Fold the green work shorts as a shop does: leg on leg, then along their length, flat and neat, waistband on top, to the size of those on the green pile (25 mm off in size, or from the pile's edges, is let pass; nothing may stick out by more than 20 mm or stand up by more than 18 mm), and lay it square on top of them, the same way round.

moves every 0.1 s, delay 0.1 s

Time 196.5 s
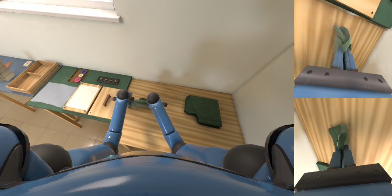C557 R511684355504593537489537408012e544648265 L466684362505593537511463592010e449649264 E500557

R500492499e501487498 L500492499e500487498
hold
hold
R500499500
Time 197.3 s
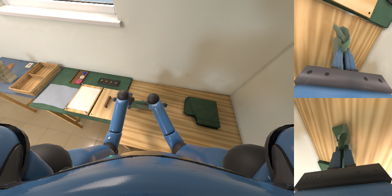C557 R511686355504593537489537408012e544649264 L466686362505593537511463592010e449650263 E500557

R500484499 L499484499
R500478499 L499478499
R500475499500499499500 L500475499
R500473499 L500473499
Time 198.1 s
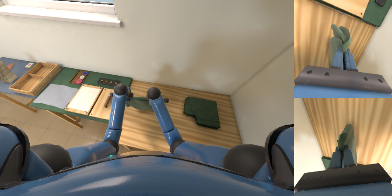C557 R511669355504593537490538408012e542648268 L465669361505593537511462592010e450649268 E500557

R500485498 L500485497
R501490497 L501489496501499501500
R503493494501499500500 L503493493501498501500
R507494490501498500500 L506494488501498500500
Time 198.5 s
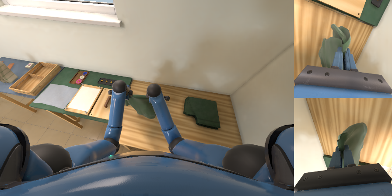C557 R511662354504593537490537408012e541647270 L466662360504593538510462592010e450648270 E500557

R510494487501498500500 L509495484
R513495484501498500500 L513495481501498500500
R514496481 L514495478
R516496479501499499500 L515496476500499500500
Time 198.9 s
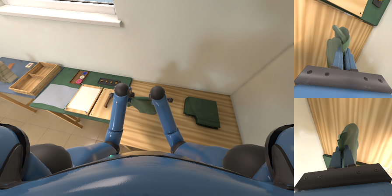C557 R515660349503592539493539408012e544649266 L469660354503592539508461592010e451649266 E500557

R517496479501498499500 L517497475500498499500
R518496479501498500500 L518497474501498500500
R518497478501499500500 L518497474501499500500
R518497479501499500500 L517497474501499500500
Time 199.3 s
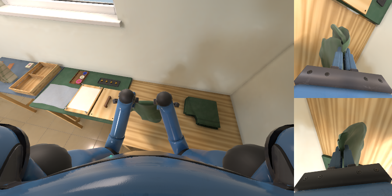C557 R523658339502592540495540409012e548651257 L477658343502592540505460591010e451651259 E500557

R517497480501499500500 L516497475501498500500
R515497482500498499500 L515497478
R513498484500498499500 L513498481500499499500
R511498487501498500500 L510498485500498499500
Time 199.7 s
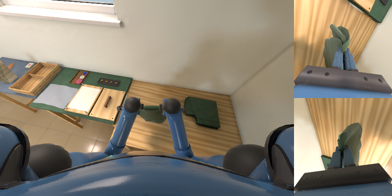C557 R530657330501591541498541409012e553652246 L485657331501591542503458591010e450652252 E500557

R508498490 L508499489501498500500
R504499495 L504499493
hold
R500499500
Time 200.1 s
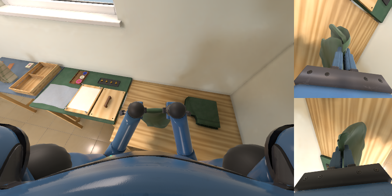C557 R533657326500591542499542409012e555652242 L487657327500590543501457590010e449652251 E500557

hold
hold
hold
hold
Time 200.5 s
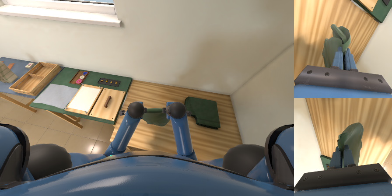C557 R534657326501591542499542409012e555652242 L487657327500591542501458591010e449652250 E500557

hold
hold
hold
hold
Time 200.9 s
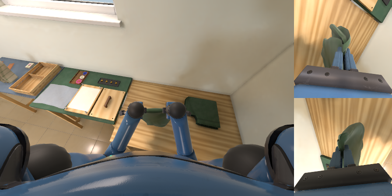C557 R533657326501591542499542409012e555652242 L487657327500590543501457590010e449652251 E500557

hold
hold
hold
hold
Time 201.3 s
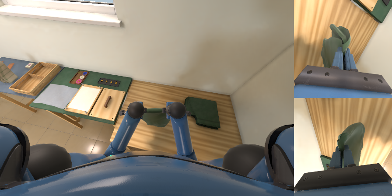C557 R533657326501591542499542409012e555652242 L487657327500591543501457591010e449652251 E500557

hold
hold
B500498500
B500493498
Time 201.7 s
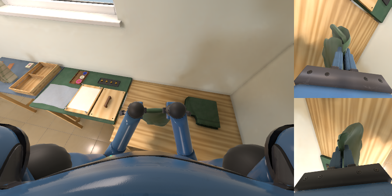C557 R534657326501591542499542409012e555652242 L487657327500591543501457590010e449652251 E500557

B500485495
B500477492
L505499500 B501469490
B501463488
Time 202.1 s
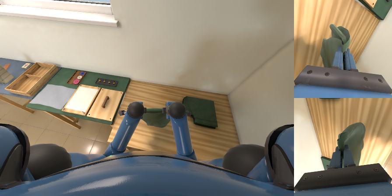C557 R534657326501591542499542409012e557652242 L488657327501591543501457590010e451652251 E500557

B501457487
B501453485
B501449483
B501447483
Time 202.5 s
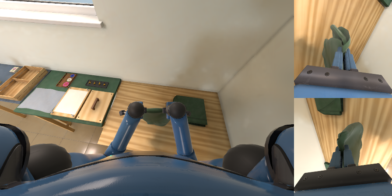C557 R534657326501591542499542409012e558652241 L488657327500591542501458591010e453652251 E500557

B501444482
B501443482
B501444482
B501445482
